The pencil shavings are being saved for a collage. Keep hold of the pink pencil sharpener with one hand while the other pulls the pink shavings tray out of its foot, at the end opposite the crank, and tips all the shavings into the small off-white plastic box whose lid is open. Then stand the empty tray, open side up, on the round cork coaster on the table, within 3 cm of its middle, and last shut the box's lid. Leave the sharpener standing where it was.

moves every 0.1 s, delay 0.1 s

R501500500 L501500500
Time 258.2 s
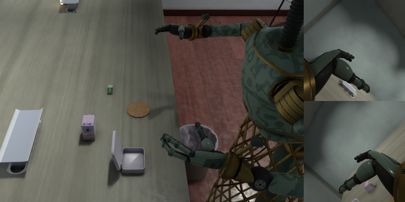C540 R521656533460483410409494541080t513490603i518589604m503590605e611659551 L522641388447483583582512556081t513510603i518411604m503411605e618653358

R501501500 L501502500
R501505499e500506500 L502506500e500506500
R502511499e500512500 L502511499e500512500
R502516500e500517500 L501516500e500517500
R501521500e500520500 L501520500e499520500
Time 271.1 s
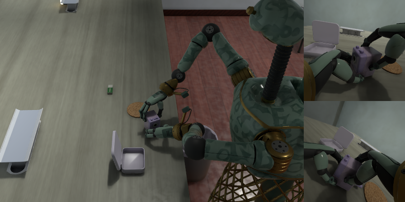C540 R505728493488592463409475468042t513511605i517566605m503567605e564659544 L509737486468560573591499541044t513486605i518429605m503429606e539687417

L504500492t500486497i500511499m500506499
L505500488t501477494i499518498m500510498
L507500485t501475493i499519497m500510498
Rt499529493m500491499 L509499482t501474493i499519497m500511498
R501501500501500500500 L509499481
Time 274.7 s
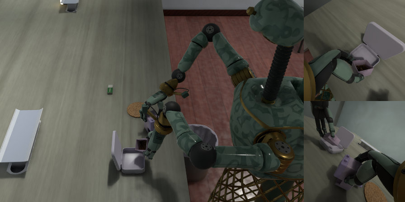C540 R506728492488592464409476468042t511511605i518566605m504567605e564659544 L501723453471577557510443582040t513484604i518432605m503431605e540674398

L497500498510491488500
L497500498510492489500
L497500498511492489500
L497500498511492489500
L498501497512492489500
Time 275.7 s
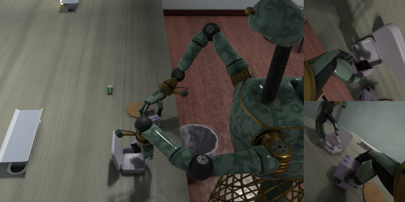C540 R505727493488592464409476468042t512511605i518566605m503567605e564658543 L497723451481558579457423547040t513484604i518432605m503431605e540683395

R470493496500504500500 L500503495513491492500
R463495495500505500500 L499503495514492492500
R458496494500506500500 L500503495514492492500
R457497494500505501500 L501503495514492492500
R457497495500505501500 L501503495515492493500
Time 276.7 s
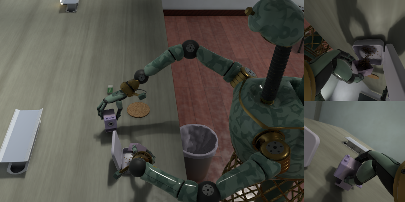C540 R462723488480592467404475487042t512511605i518566605m503567605e542667521 L495725447464518592430430486040t513484604i518432605m503431605e546698383

R471506494500511506500 L503503496516492496500
R481506496500509505500 L503503497514493497500
R491506498500506503500 L503503498511494497500
R498505499 L503502499508496498500
R502504501 L503500500505497499500t503474492
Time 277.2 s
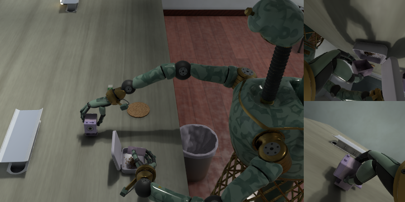C540 R447726485469590471405468504042t514511605i518566605m503566605e535679506 L495726445452497588429443459040t513484604i518432605m503431605e551706379

R504501501500500501500t501529493
L502500500501500500500
R505499501500500501500
hold
hold
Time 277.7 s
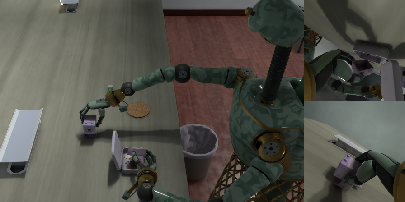C540 R446728485467590471406467505042t513511605i518566605m503566605e535681506 L495726445450493586429446454040t514484604i518432605m503432605e553708378

hold
hold
L502499501
L503499502
L503499502
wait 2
R504499500t501518497i499490499m500494499 L502498501498501501500
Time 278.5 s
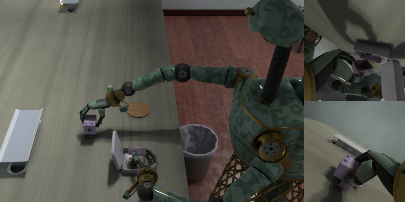C540 R446728485467590471406467505042t513511605i518566605m503566605e535681506 L495726445450493586429446454040t514484604i518432605m503432605e553708378

Rt500503500i500498500m500499500 L502497501496502501500t501474492
Rt500499500i500501500m500501500 L501494502492504502500
Rt500498500i500503500m500503500 L501492503489506503500
Rt500498500i500504500m500504500 L502491505486507504500
Rt500494500i500506500m500506500 L502491506485508505500
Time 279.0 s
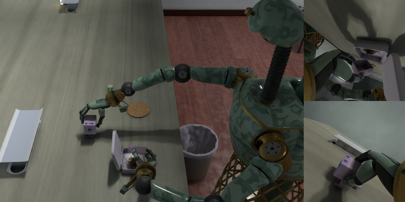C540 R446728485467590471406467505047t513508605i518568605m503568606e535681506 L495724446455501589428440465040t513484604i518432605m503432605e550704379

Rt500488499i500513500m500513500 L503492508486508507500
Rt500490500m500510500 L505495512488509509500
Rt500494500i500506500 L507497515489509511500
Rt500499500 L509499517491509513500
L510501518492509514500
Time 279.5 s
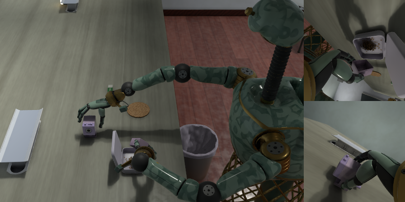C540 R446728485467590471406467505071t513497605i518581605m503580606e535681506 L497721451468519593436424493040t513484604i518432605m503432605e545695383

L510501519492509514500e495499511
L510501519492509515500
L510502519492510515500
R505496500 L510502519492510514500
R505492501 L510501519493509514500
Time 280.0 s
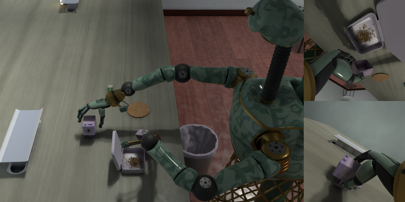C540 R446728485467590471406467505070t513498604i518581605m503580606e535681506 L502722462479526594460410516040t513484604i518432605m503432605e543693387

R504486502 L510501519493509514500
R504481503 L510501518492509514500
R505477504 L510501518492509514500
R506475505 L511501518492509514500
R510477505499497499500 L511501519492509515500
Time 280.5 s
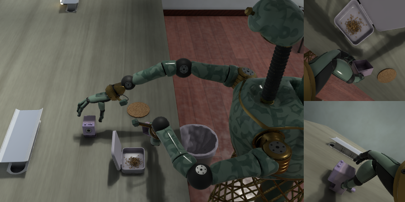C540 R446720487467590471406467505070t513498604i518581605m503580606e536675507 L507723473487536593490407534040t513484604i518432605m503432605e540689394

R514481504498494498500 L510501519492510515500
R520486505498492497500 L508500518492509514500t500474492m501510498
R526490505498489496500 L507500516493509514500
R530491505497487495500 L505500514494509515500
R530492504496487495500 L502499512494508516500
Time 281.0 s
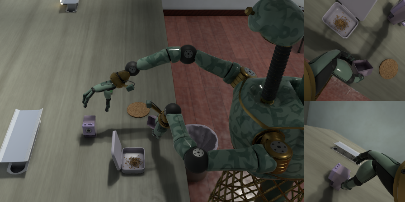C540 R454711490475590464404471494070t513498604i518581605m503581606e540666517 L511724483492547588522415547040t512484604i518432605m504431605e538684404

R530493503496487495500 L498497509494507516500
R530493504497486495500 L496497507494507516500
R530493504497486494500 L496497507494507517500
R530493504497486494500 L496497507495507517500t503474492
R530494504496486495500 L496497507495507516500
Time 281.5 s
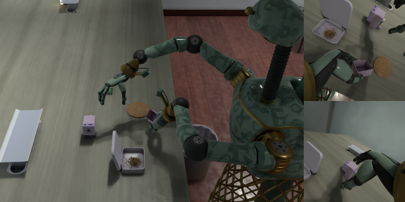C540 R470707492494589454407479471070t513498604i518581605m503581606e547664530 L510723489489554583554433551040t511484604i518432605m504431605e539679411

R530495504496487495500t500504500i500496500m500496500 L495497508495507516500
R528497506496489494500t500505500 L495497508495507517500
R526501510496492493500t500505500i500496500m500496500 L496497507494507517500
R523508515495497492500t500502500i500499500m500499500 L496497507494507516500e501503510
R520513519494501491500t500511500i500493500m500496499 L496497507495507516500t504474493m500510498
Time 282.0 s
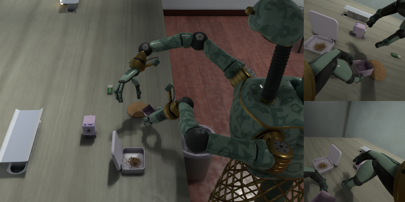C540 R486705496514584448413485453062t513502605i518577605m503577606e553666538 L506722493482558579578459547040t512484604i518432605m504431605e539677416

R518518523493504490500t500504500i500498500m500499499 L496498507495507517500
R516521525493506490500t500514499i500491500m500495499 L495497507495507517500
R514520523494506491500t500496500i500501500m500500501 L496497507495506515500
R512517519495506492500i500502500m500500501 L497498505496505512500
R509512513497505494500 L499498503497504509500
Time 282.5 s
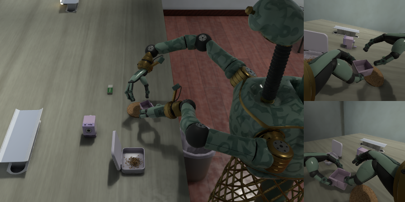C540 R495714509524573436408495460047t513512604i518570606m503573605e558672546 L503721498474559576592490539040t513484604i518432605m504432605e540678421

R507507507498502496500 L500499501498502505500
R504503502 L500500499499501502500
R502501500
hold
hold
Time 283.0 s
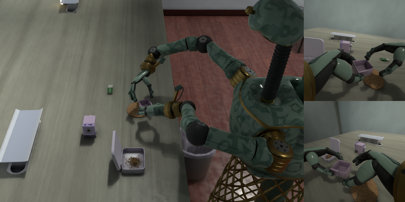C540 R497718513525569432406500465057t513505605i518574606m503574606e560675547 L502720499472560575594500535040t513484604i518432605m504432605e540678422

L502499499
hold
R503498498
R504498497
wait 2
R502500497
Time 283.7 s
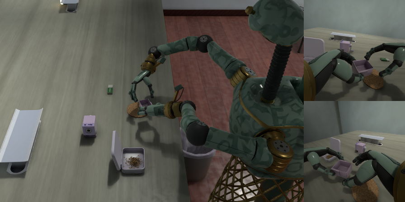C540 R497718513526569432407500464057t513505605i518574606m503574606e560674548 L502720499472560575594499535040t513484604i518432605m504432605e540677422

R503501495 Lt502476494i499516497m500509498
R504502492 Lt502479495i499515498m500508499
R505502491 Lt502480496i500514498m500507499
R505503490 Lt502481496i500513498
R505503490t500503500i500497500m500496500 Lt501481496i500512498m500506499
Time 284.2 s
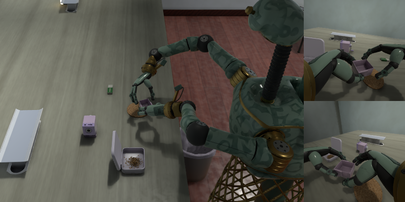C540 R498719510526569432407500464057t513505605i518574606m503574606e561674548 L502720499472560575594499535041t513485605i518432605m504432605e540677422

R504502492t500504500i500496500m500495500 Lt501482496
R503501494t500504500i500496500m500495500
Rt500504500i500496500m500495500 Lt501483496
Rt500504500i500499500m500494500 Li499511499
Rt500504500i500501500m500494500 Lt501483497
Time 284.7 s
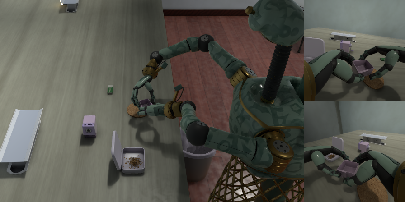C540 R499720507525569432407500465047t513509605i518570606m503568606e561674548 L502720499472560575594499535041t513485604i518432605m503432605e540677422

Rt500504500i500501500m500499500 Lm500505499
Rt500504500m500500499
Rt500504500 Lt501487498i500508499m500504499
Rt500504500 Lt500496500i500503500m500501500
Rt500504500 Lt500501500i500499500m500499500
Rt500504500 Lt500502500i500498500m500498500
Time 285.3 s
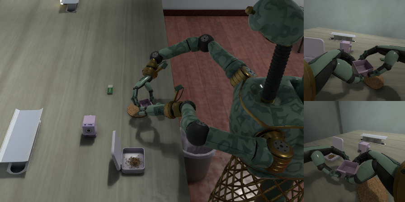C540 R499720507526569432407500464041t513516605i518571606m503567605e561674548 L502720499472560575594499535043t513487605i517432605m503432605e540677422

Rt500504500 Lt500503500i500496500m500496500
Rt500503499i500498500 Lt500504500i500496500m500495500
Rt500508498i500494499m500496499 Lt500510500i500492500m500492500
Rt500514496i500489499m500494499 Li500495500m500495500
Rt501515496m500493499
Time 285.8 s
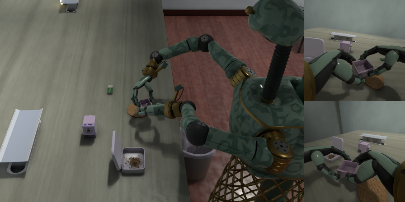C540 R499720507526569432407500464037t513518604i518569605m503567605e561674548 L502720499472560575594499535057t513494605i517425605m503424605e540677422

Rt501515497m500492499
Ri500491499m501491498
hold
Rt501515496
hold
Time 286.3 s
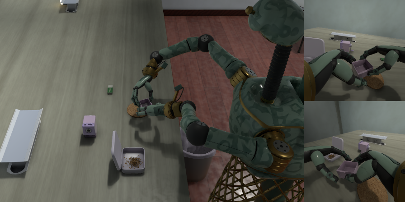C540 R499720507526569432407500464035t513519604i518567605m504567605e561674548 L502720499472560575594499535062t513498605i517423605m503423605e540677422

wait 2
R501499500500501500500
R500500503 L503498495
R499502508501502500500 L504497491
R496507515501505500500 L505495489
R494512521500508500500 L505495488
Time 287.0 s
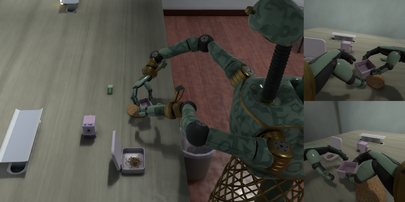C540 R498720509524569432406500466035t513519604i518567605m504567605e561674548 L503720497472560575594499535062t513498605i517423605m503423605e540677421

R493518526500512500500 L505496490
R492522528501514500500 L504497493
R494522524501512500500
R496519516500509501500 L501500498
R498515508500505501500 L501500498
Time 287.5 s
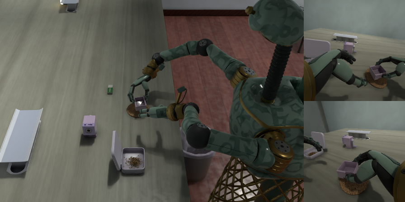C540 R493731523510569429401501486035t513519604i518567605m504567605e561680549 L504718493472560575594500535062t513498605i517423605m503423605e540674417

R500511503501502500500
R501506499
R502503498t501512498i500494500m500494499
Rt500504500i500498500m500498500
Rt500499500i500501500m500501500
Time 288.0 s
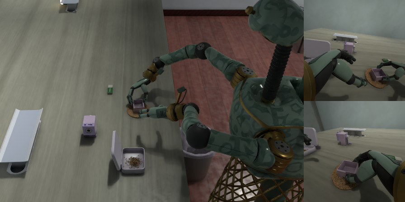C540 R492736525507570428400500491035t513519604i518567605m504567605e560684549 L504718493472560575594500535062t513498605i517423605m503423605e540674417

Rt500498500i500502500m500502500
Rt500497500i500504500m500503500
Rt500496500i500505500m500504500
Rt500488500i500508500m500508500
Ri500504500m500505500
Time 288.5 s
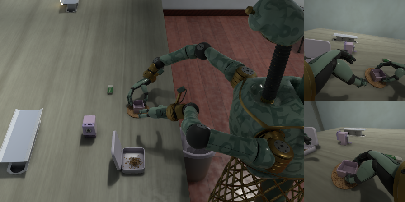C540 R492737525507570429400500491042t513515605i518571605m504570606e560684549 L504718493472560575594499535062t513498605i517423605m503423605e540674417

Ri500501500m500502500
hold
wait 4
L501500498
hold
L501500498
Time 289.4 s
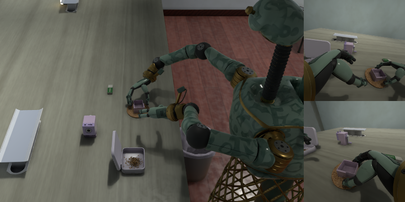C540 R492737525507570429400500491057t513505605i518574605m504575606e560684549 L504718493472560575594499535062t513498605i517423605m503423605e540674416

hold
hold
R502496501
R502491504
R501484508
R500477509
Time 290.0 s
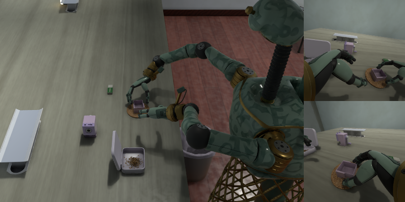C540 R492734527507570429400500491057t513505605i518574605m504574606e561683549 L504718493472560575594499535062t513498605i517423605m503423605e540674416

R499472503500499501500
R497471494500497501500 L502500497
R494476479501494502500 L503501492500500499500
R491483465501492502500 L505503487499499497500
R490488456501491503500 L507504482497499495500
